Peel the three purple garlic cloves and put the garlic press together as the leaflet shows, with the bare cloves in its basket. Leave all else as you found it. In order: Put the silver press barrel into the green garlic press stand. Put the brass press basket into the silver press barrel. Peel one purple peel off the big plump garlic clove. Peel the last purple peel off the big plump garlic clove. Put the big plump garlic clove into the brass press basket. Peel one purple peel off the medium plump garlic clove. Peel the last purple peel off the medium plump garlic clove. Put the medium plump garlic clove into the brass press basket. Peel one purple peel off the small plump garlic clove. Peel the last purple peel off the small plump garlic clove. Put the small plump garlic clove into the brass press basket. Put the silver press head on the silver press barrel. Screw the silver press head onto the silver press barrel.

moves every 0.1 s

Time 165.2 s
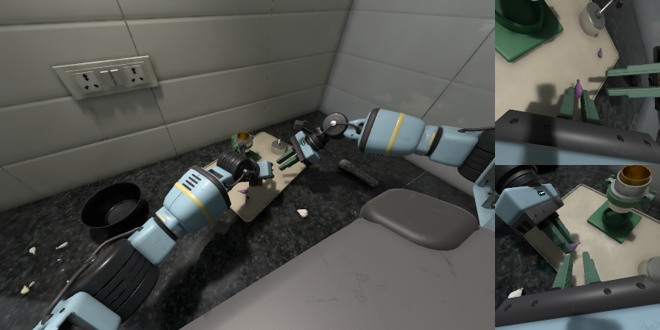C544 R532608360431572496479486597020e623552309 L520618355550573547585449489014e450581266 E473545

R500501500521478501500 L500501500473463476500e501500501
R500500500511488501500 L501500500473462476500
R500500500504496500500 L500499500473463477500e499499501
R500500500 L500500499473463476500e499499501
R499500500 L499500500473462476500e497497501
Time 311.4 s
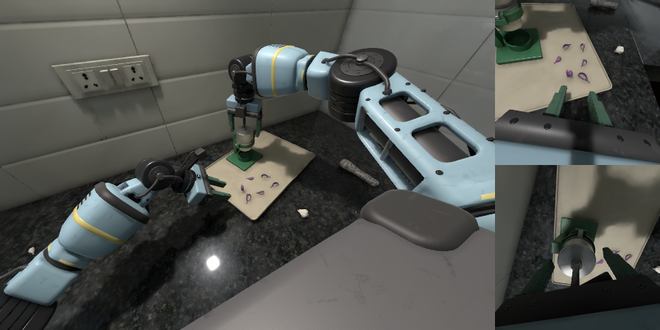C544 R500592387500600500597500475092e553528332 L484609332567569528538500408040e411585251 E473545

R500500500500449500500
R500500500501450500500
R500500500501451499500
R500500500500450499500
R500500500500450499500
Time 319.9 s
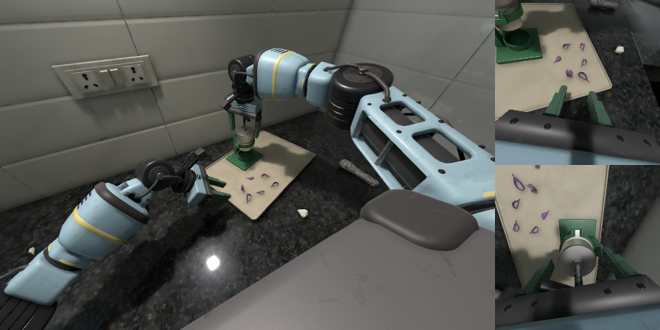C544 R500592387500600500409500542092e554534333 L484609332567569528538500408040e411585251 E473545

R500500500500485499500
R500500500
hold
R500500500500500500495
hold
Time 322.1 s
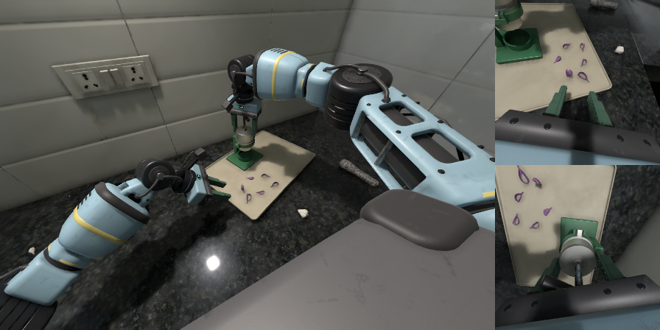C544 R500592387500600500409500542065e554534333 L484609332567569528538500408040e411585251 E473545

R500500500500538501500e499495500
R500500500500546501500
R500500500500550501500
R500500500500550501500
R500500500500551501500
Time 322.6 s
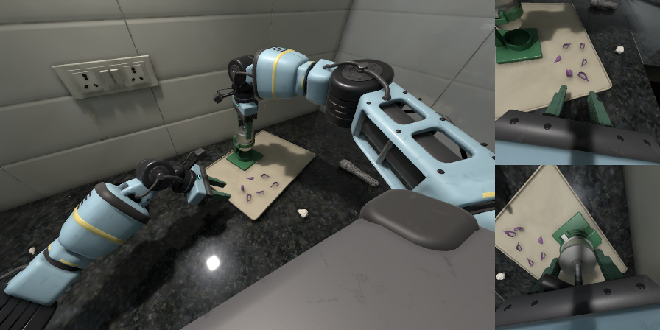C544 R500592387500600500461500592065e554532332 L484610332567569528538500408040e411585251 E473545

R500501499500550501500
R500500499500551501500
R500500500500551500500
R500500500500551500500
R500500500500551501500e499494499
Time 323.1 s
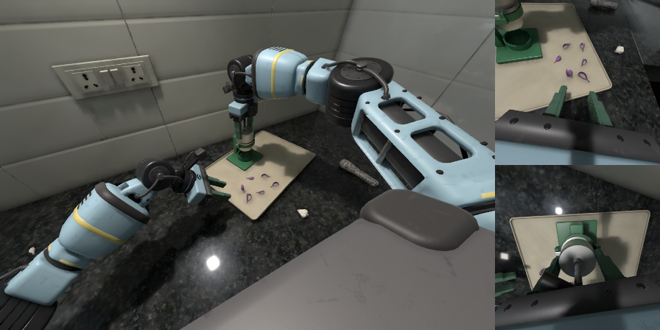C544 R500592387501600500560499580065e553531332 L484610332567569528538500408040e411585251 E473545

R500500499500550501500
R500500499500550501500
R500500499499551501500
R500500499499551502500
R499500499499550502500
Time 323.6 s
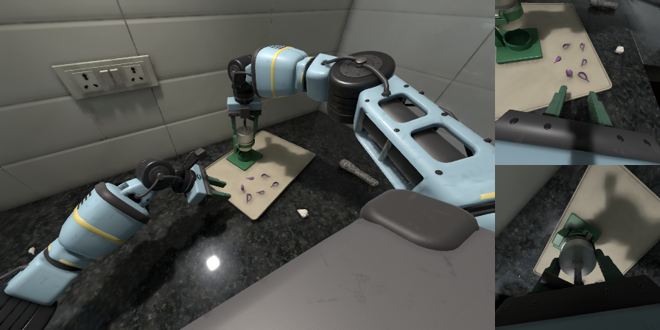C544 R500592388501600501600499498065e553529332 L484610332567569528538500408040e411585251 E473545

R499500499500550501500
R499501499500550501500
R498501499500550502500
R498501500500551502500
R498501500500551501500e498495498
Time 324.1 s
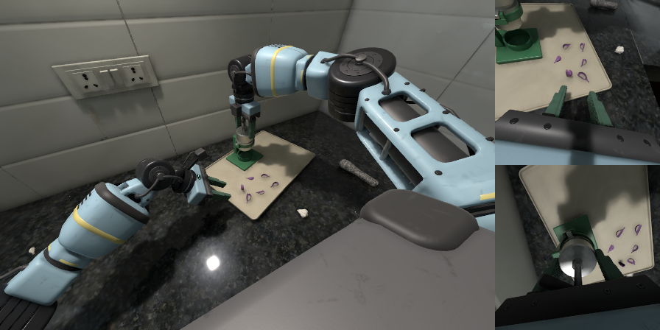C544 R500592387501600500556500417065e552528332 L484610332567569528538500408040e411585251 E473545

R499500500500550501500
R499500500500549501500
R499500500501541501500
R500500500501530501500
R501500501500518501500
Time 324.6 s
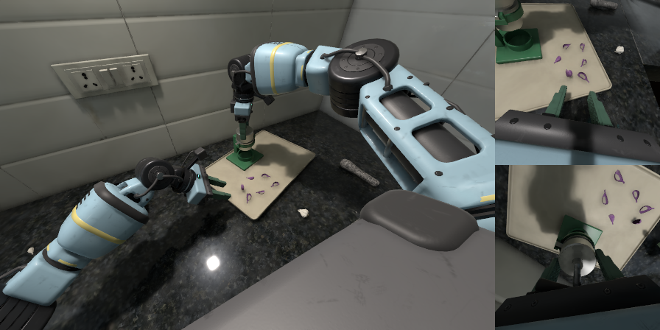C544 R500592387500600501483501401066e552525331 L484609332567569528538500408040e411584251 E473545

R501500500499507500526
hold
hold
hold
hold
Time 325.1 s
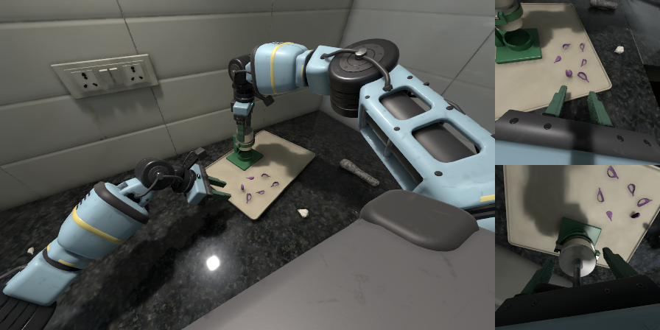C544 R500592387500600500477500403092e552525331 L484609332567569528538500408040e411584251 E473545

hold
hold
hold
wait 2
R500487500500500500506
R500473500500500500514
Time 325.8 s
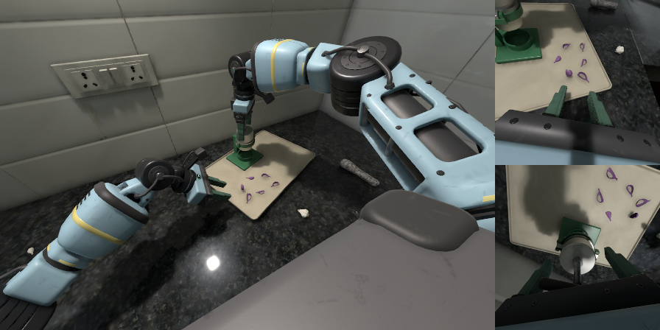C544 R500588387500600500477500403104e552525330 L485609332567569528538500408040e411585250 E473545

R499460500
R501457499501499500500
R505460494504496502500
R510471487508493504500
R513482483510491506500e547474493
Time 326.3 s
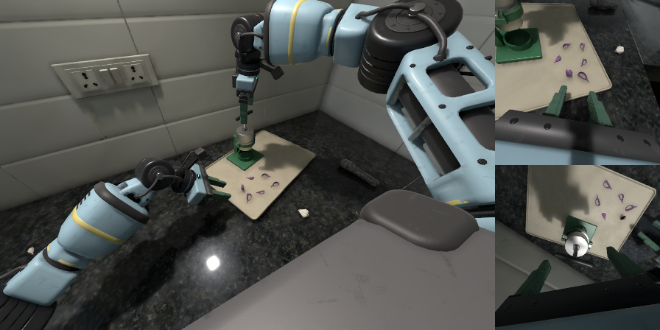C544 R503569383495600509484508402106e560513328 L485609332567569528538500408040e411585250 E473545

R514489481510489505500
R513495481510487504500
R512501481510487503500
R513500481510487503500e541505493
R513500480510486503500e540510493
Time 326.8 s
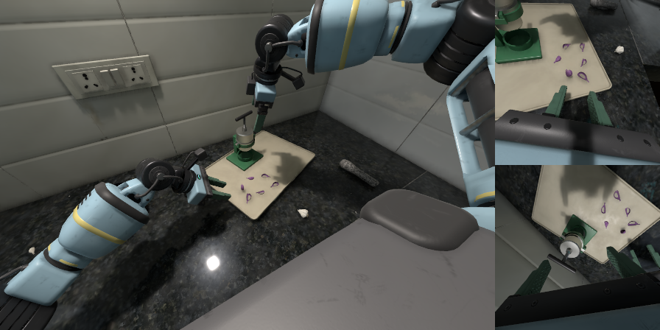C544 R510567374484595526507527404106e584508324 L484609332567569528538500408040e411585251 E473545

R513501480510486502500e536512493
R511500481510487502500e535514492
R509500485508490502500e527512493
R507501489505493502500
R504500494503496501500
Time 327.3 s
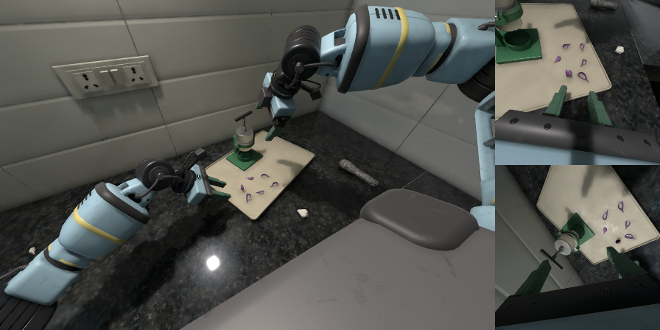C544 R515568366475590536523542412106e601515320 L484610332567569528538500408040e411585251 E473545

hold
hold
hold
hold
hold
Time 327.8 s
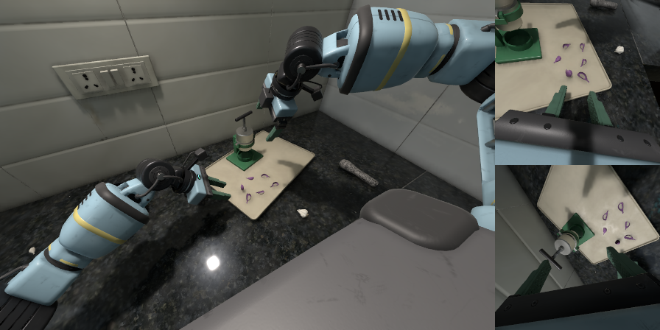C544 R515568366475590536523542412106e602515320 L484610332567569528538500408040e411585251 E473545

hold
hold
hold
hold
hold
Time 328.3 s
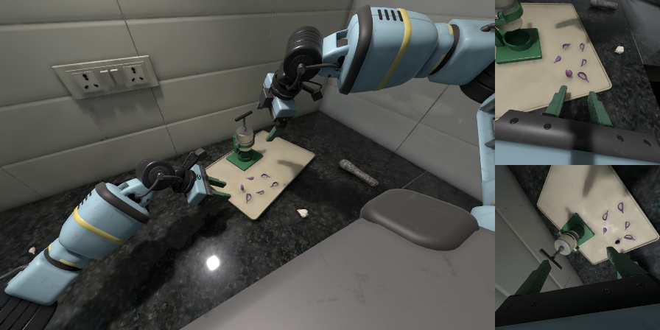C544 R515568366475590536523542412106e601515320 L484610332567569528538500408040e411585251 E473545

done
